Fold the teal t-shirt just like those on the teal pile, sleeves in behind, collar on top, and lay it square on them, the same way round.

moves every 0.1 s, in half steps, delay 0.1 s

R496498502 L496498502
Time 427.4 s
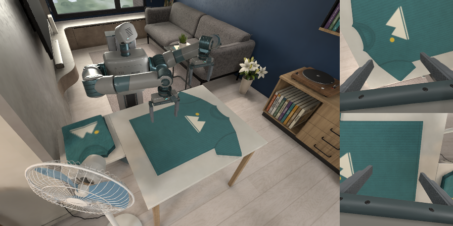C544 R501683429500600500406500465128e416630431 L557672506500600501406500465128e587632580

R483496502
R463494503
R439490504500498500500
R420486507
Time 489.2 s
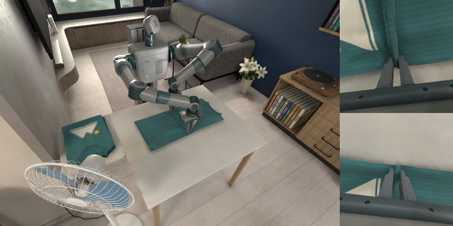C544 R544744456500600499412500452015e461658461 L515744507500600500412500452014e577624533

R498504501503500501492 L499504503500500500493
R496504502501500502495 L499504503
R496504502500500500495 L499504503500500500500
hold
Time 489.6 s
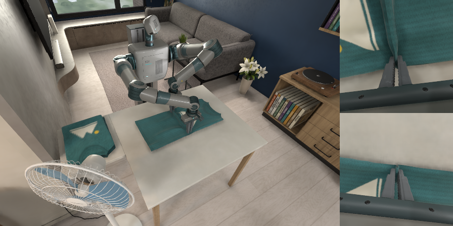C544 R544744456500600500412500452008e461658460 L515744507500600500412500452008e577624533

R498504501500500500500
hold
hold
hold
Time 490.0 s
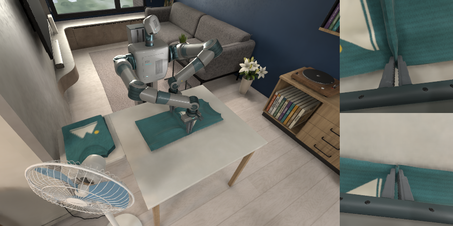C544 R544744456501600500412500452008e461658460 L515744507500600500412500452008e576624533

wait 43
R498490501 L499490503
R498476501 L499476503
R498460501 L499460503
R499448503e501470506 L499448503e505468522
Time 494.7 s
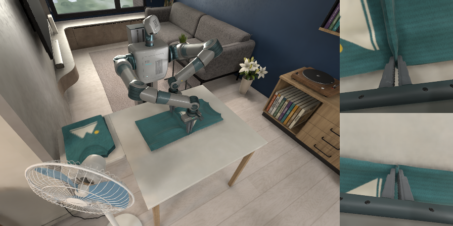C544 R544743456500600500412500452008e461657460 L515743507500600500412500452008e577623534

R499440503 L497440504
R499438503 L497438504
R500438500 L499440503
R500442500 L499442503
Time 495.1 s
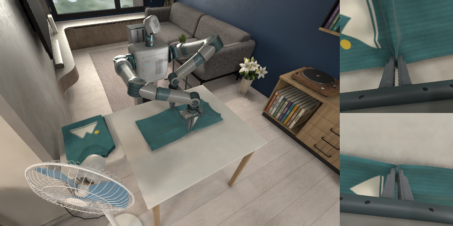C544 R544734456500600500412500452008e460652461 L515735508500600500412500452008e577618538

R500448500 L498448501
R498454501 L499456503
R498470501 L499470503
hold
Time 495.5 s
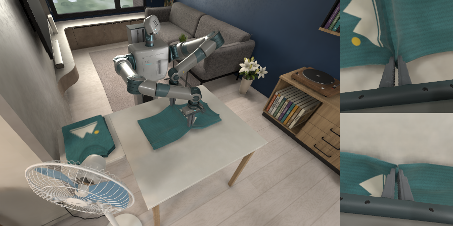C544 R544726456500600500412500452008e460647462 L515726508500600500412500452008e578613542

hold
R499496503
L498498501
hold
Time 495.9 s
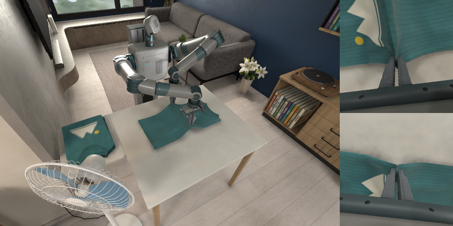C544 R544724456500600500412500452008e460646462 L515724508500600500412500452008e579613543

hold
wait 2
R498494501 L499494503e499496498
R498486501e505488502 L499486503e499488498
R498474501e505478502 L499474503e499478498
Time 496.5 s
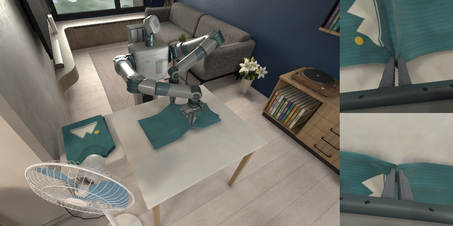C544 R544724456500600500412500452008e460646462 L515724508500600500412500452008e579612543

R499464503e505468502 L498464501e501470497
R499454503e505462502 L498456501e501460497
R499446503e505454502 L498446501e502452499
R498436501e505448502 L499438503e503448501
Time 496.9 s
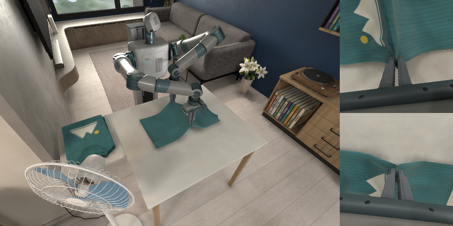C544 R544718456500600500412500452008e460641462 L515718508500600500412500452008e578607543

R498432501e504444503 L499432503e504446503
R498434501e504446503 L499434503e504446503
R498442501e504450500 L498442501e502450499
R498446501e504452500 L498444501e503452496
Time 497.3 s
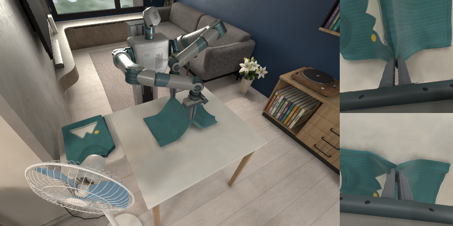C544 R544708456500600500412500452008e460632462 L515708508500600500412500452008e578598544

R498442501e504450500 L498442501e503448496
R499438503e504446500 L499438503e504446498
R499436503e505444502 L499438503e502444499
R499440503e505448502 L499440503e502446499
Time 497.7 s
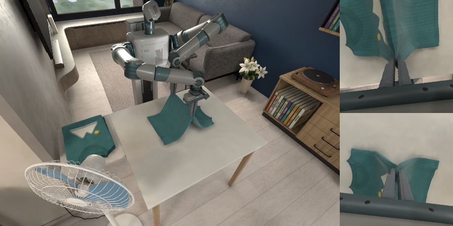C544 R544699455500600500412500452008e459623462 L515699508500600500412500452008e579589543

R499444503e505450502 L498444501e501450497
R498446501e504452500 L498446501e503452496
R498442501e504450500 L498444501e503450496
R498442501e504448500 L499442503e503448496
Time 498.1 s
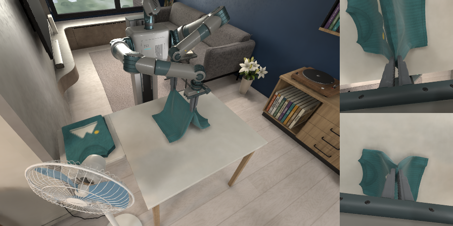C544 R544690456500600500412500452008e460614462 L515690508500600500412500452008e578580544

R499438503e504446500 L499438503e502446499
R499440503e504448500 L499440503e502448499
R499442503e505450502 L498442501e502450499
R499444503e504452500 L498446501e502452499
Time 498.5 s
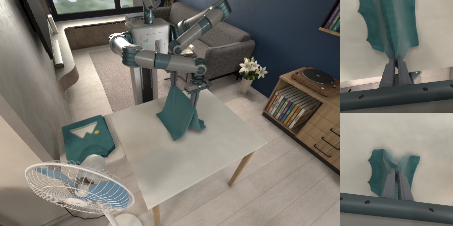C544 R544681456500600500412500452008e459605462 L515681508500600500412500452008e578571544

R498446501e504452500 L498446501e503452496
R498444501e504450500 L499444503e503450496
R498440501e504448500 L499440503e503448496
R497440504e504446500 L499440503e504446498
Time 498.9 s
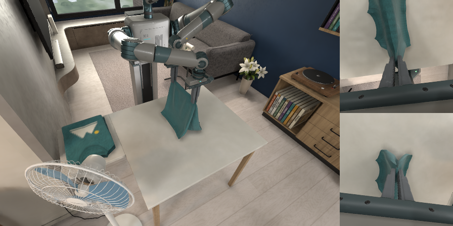C544 R544673455500600500412500452008e460596462 L515673508500600500412500452008e578563544

R497440504e504446500 L499440503e501446497
R497438504e505446502 L499440503e502446499
R498440501e505448502 L498442501e502448499
R498442501e505452502 L498444501e503452496
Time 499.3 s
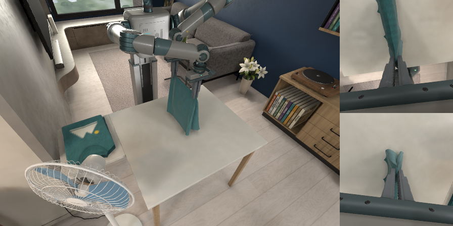C544 R544663456500600500412500452008e459587462 L515663508500600500412500452008e578553544

R499444503e505452502 L498444501e503452496
R499444503e505450502 L499444503e503450496
R499444503e505448502 L499442503e503448496
R499442503e504448500 L499442503e503448496
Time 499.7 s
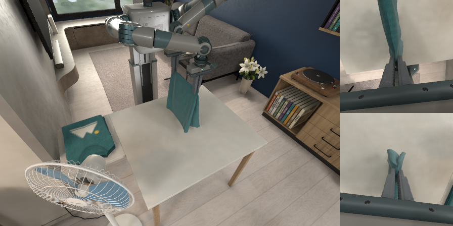C544 R544655455500600500412500452008e459578462 L515655508500600500412500452008e578545544

R499446503e504450500 L499446503e502450495
R499452503e506454499 L499454503e500454491
R498462501e504464500 L499464503e501464493
R498472501e504476500 L498474501e502476495
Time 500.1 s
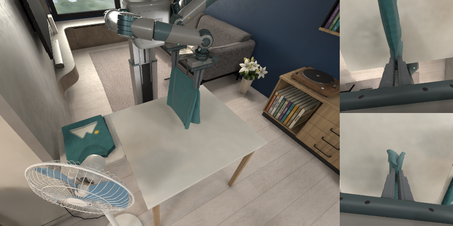C544 R544647456500600500412500452008e460569462 L515647508500600500412500452008e578536543

L498484501
hold
hold
hold
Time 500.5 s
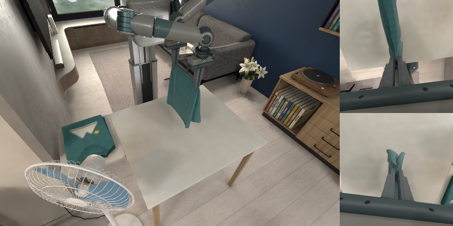C544 R544644455500600500412500452008e460566462 L515645508500600500412500452008e578532543

hold
R497496504
hold
hold
hold
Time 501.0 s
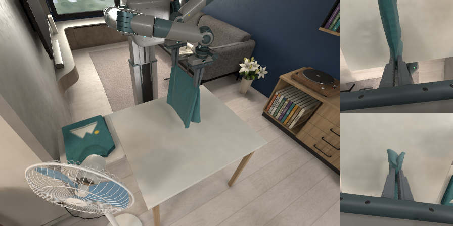C544 R544644455500600500412500452008e460566462 L515644508500600500412500452008e578532543

hold
hold
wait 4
R498496496501502497500 L505498502501502497500
R499496489502506495500 L513498498502506495500
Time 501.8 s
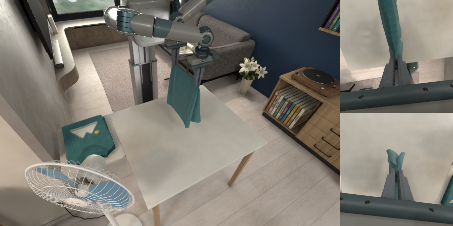C544 R544644455500600500412500452008e459566462 L515644508500600500412500452008e578532543

R500496482504510494500 L522498495503510492500
R498498479504512491500 L528498493504514491500
R499498476505516488500 L532498493505516488500
R498498474505518488500 L536498491505518488500
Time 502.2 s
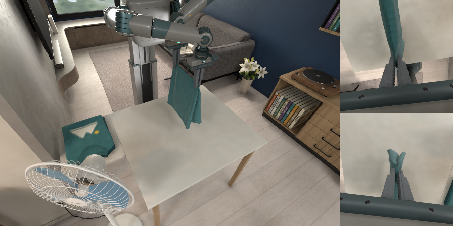C544 R544644453503600502410503456008e458567461 L518644507503600501410503456008e578532543

R500498473504520487500 L537498488504520487500
R500498473504522487500 L539498489504520487500
R499498471505522484500 L543498487505522484500
R499496471505524484500 L546498484505524484500
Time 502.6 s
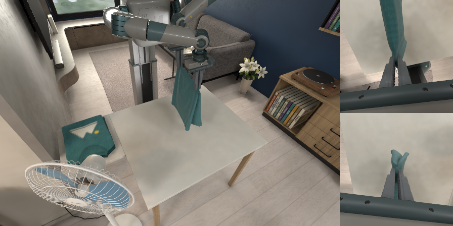C544 R544644448510599504407511466008e453568459 L524644505510599504407511466008e579533542

R498496470504524482500 L547498483504524482500
R498496470504526482500 L548498480503526483500
R498498470503526483500 L551496481502526481500
R496498471502528481500 L553496480502526481500e490500494
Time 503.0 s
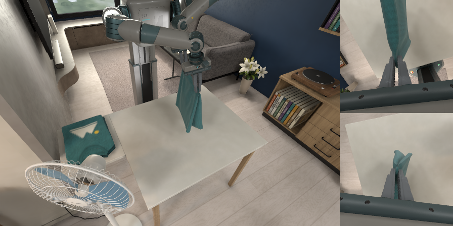C544 R544644443519598504404520479008e448570457 L532644502519598504404519479008e578534541

R497498472502528481500 L554496477501526479500e490498494
R497496472502528481500 L554498475501526479500e490500494
R497496472502528481500 L554498475501528479500e495502494
R499496471501528479500 L556498474499528480500e495502496
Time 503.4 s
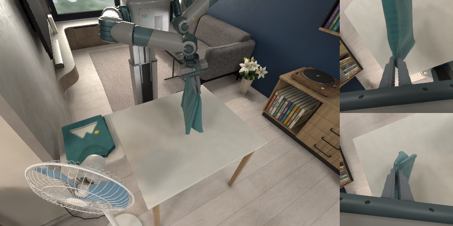C544 R544644438529596502405529493008e441572455 L540644498529596502405529493008e577534541

R498498474499526480500 L556498474499528480500
R499498476499526480500 L555498472499528480500
R498498479497526481500 L553498471497526481500
R498496479497526481500 L553496471497526481500
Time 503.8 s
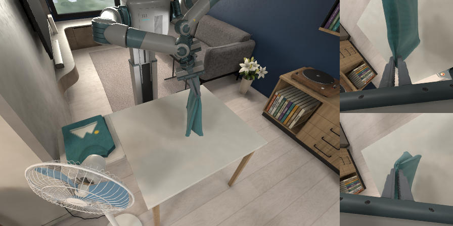C544 R544644434539592497408539507008e434573453 L549644493539592497408539508008e576533540

R499496480497526481500 L551498472495526482500e515516499
R498496483498526483500 L550496470495526482500e527528500
R499498485496524484500 L548498471496524484500e530530501
R499498485495524485500e484496499 L546498472495522485500e523524502
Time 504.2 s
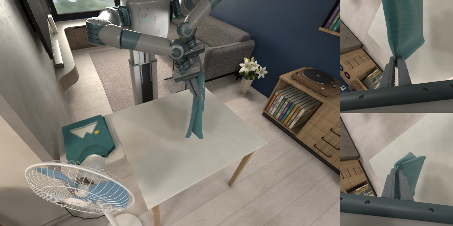C544 R544644430547588490415548520008e429573452 L557644488547588489414548520008e578535541

R500498487495522485500 L543498474495522485500e526526503
R501496488495522487500 L539498476495520485500e532534502
R500496491495520487500 L537496476495520487500
R500496491495518489500 L533496477494518488500
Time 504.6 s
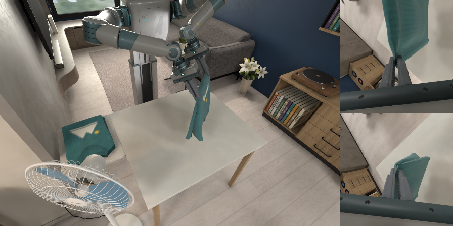C544 R544644427552583481422555529008e426572452 L564644484552584482421555528008e583539541

R501498493495516489500 L532498479495516489500e522520504
R502496495495514491500 L525498483495514491500e522522504
L517498489496510493500e519520502
hold
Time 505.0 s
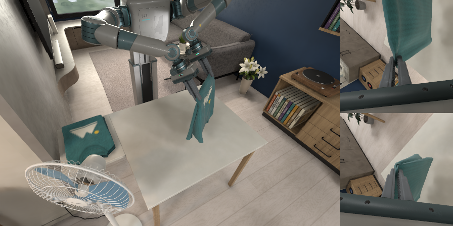C544 R544644425555580474428560534008e424572452 L570644480555580475428560534008e586542542

R498498501499502498500
hold
hold
hold
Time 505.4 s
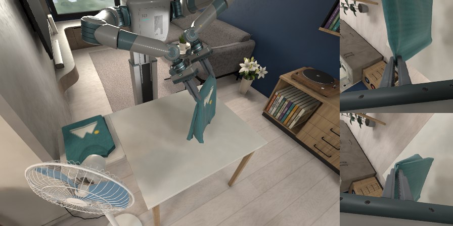C544 R544644425555579472430562535008e424572452 L571644479555579472430562535008e588543542

hold
R500498504e503526496
Re496556493
Re491582491
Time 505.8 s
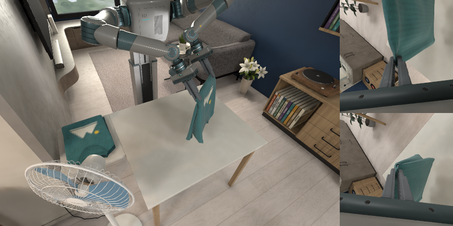C544 R544644425555579472430562535008e424573452 L571644479555579472430562535008e588543542

Re494596492
Re497602495 Le502506499
Re502606499
Re508604503
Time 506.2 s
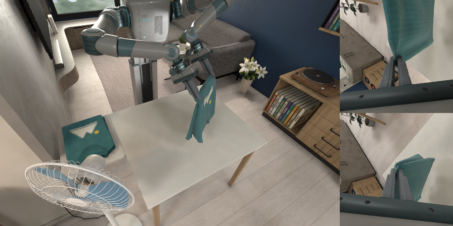C544 R544644425555579473429561535008e422586451 L571644479555579472430562535008e588543543

Re513604507
Re519602511
Re521598514
Re527596518
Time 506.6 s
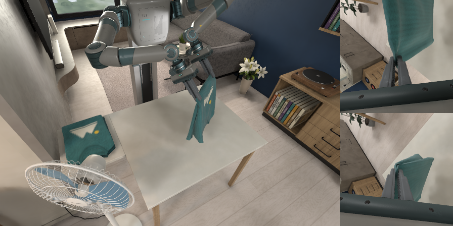C544 R544644425555579473429561535008e423602451 L571644479555579472430562535008e588543542

Re531596522
Re539596527
Re543596532
Re547590535
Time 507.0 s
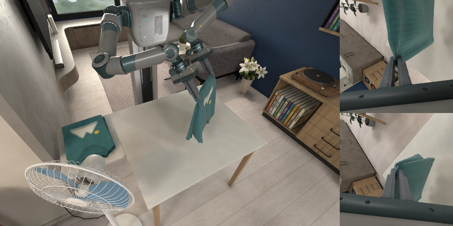C544 R544644425555579473429561535008e427617454 L571644479555579472430562535008e588543543

R499498503e553586538
Re558582543
Re564578546
Re566574550
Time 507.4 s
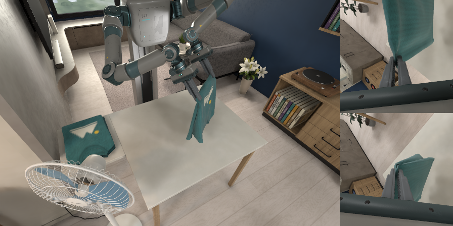C544 R544644425555579473430562535008e434631460 L571644479555579472430562535008e588543542

Re569568552
Re573562555
Re576554558
Re578546557
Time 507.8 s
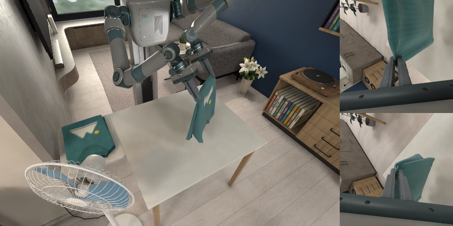C544 R544644425555579473430562535008e444642468 L571644479555579472430562535008e588543542

Re561532545
hold
hold
hold
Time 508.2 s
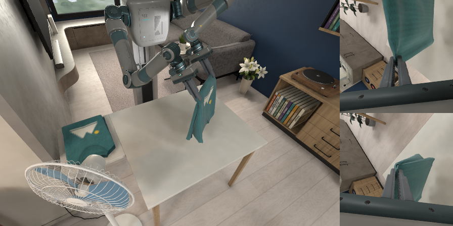C544 R544644425555579473430562535008e453649476 L571644479555579472430562535008e588543542

hold
hold
hold
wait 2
B499499498
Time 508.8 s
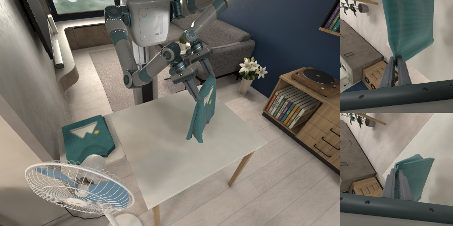C544 R544644425555579472430562535008e454649476 L571644479555579472430562535008e588543542

B491493489
B479484474
B467475459
B458469448
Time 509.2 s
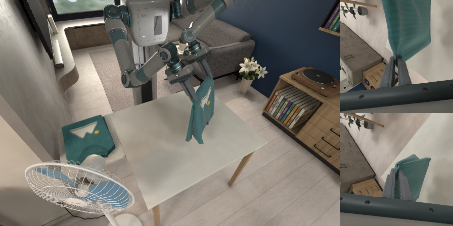C544 R536645424553580470430561538008e445649479 L565646477554579471430561538008e581543540

B453466442
B454466442
B460470449
B469477460
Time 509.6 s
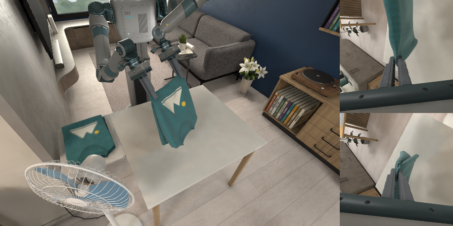C544 R482644426549578462438562548008e405649493 L519644473549578462438562548008e549543532

B480486474
B491493486
B501493485
R479490511 B508485470
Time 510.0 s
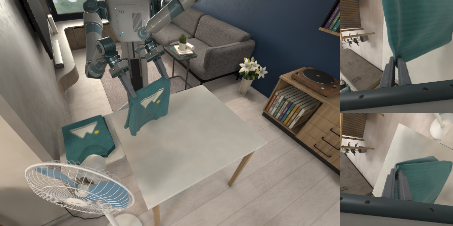C544 R462645428545579459441561553008e386650503 L503646472545579459441561553008e533543530

L479496502 B513475453
B517468442
B518465435
L498502501 B517465434
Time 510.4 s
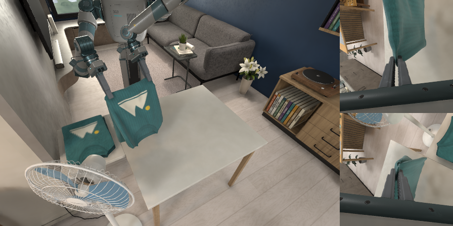C544 R428644421539579453449562560007e362650504 L473644460540579453449562560008e510542511

B516468439
B513473450
B508481465
B503491483
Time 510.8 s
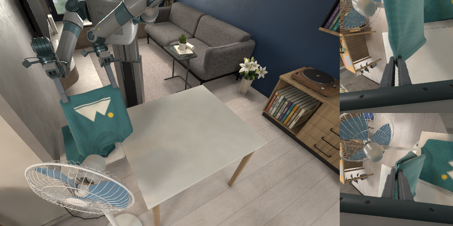C544 R380644414531579447460562568007e331650508 L432644445532578447461562568008e479542490

hold
hold
hold
hold
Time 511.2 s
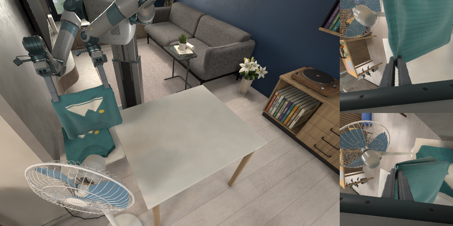C544 R373644416529579446462562569007e326650509 L426644444530579446462562569008e474542488

hold
hold
hold
hold
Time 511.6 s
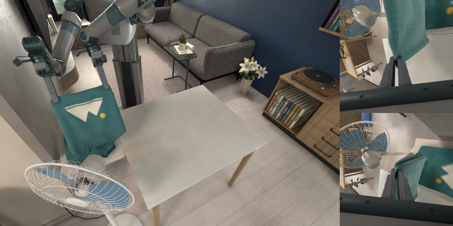C544 R372644415529579446462562569007e325650510 L425644444530579446462562569008e473542487

R501500506
hold
hold
R495500503 L495500503
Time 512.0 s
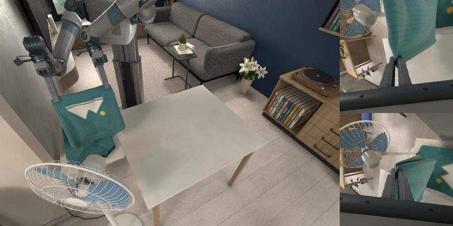C544 R373644415529579446462562569007e326650510 L426644444530579446462562569008e473542487

hold
hold
hold
hold
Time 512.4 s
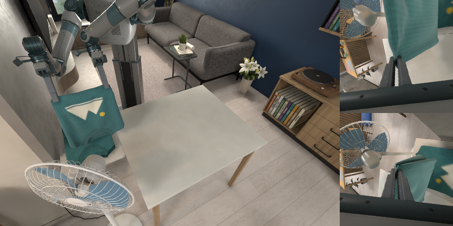C544 R372644415529579446462562569007e326650510 L425644444530579446462562569008e473542487

hold
hold
hold
hold
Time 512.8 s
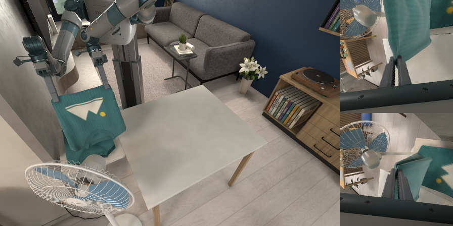C544 R373644415529579446462562569007e326650510 L426644444530579446462562569008e473542487

hold
hold
hold
hold
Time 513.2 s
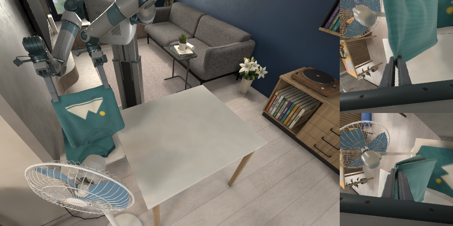C544 R372644415529579446462562569007e326650510 L426644444530579446462562569008e473542487

hold
hold
hold
hold
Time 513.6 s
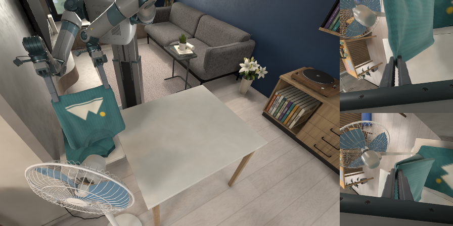C544 R372644415529579446462562569007e326650510 L426644444530579446462562569008e473542487

hold
hold
hold
hold
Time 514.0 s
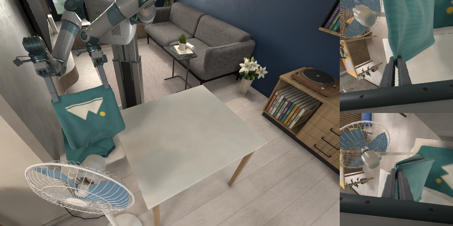C544 R372644415529579446462562569007e326650510 L426644444530579446462562569008e473542487

hold
hold
hold
hold
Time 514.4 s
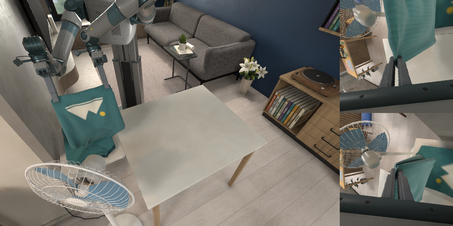C544 R372644415529579446462562569007e326650510 L426644444530579446462562569008e473542487

hold
hold
hold
R501498475497500499500e497470481 L499500476496500497500
